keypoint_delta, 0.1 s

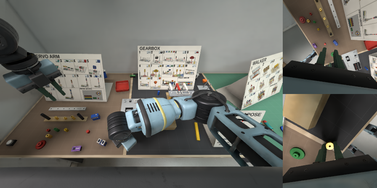R -72 507 125, 1 100 1, 70 0 -71, 23. L -328 280 238, 1 100 0, 60 -1 80, 24. Base. Head 0 49. Camera 1305, 0 76 66, 100 0 0

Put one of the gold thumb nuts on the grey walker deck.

R500485500506500495494500507 L500500500 B500500500
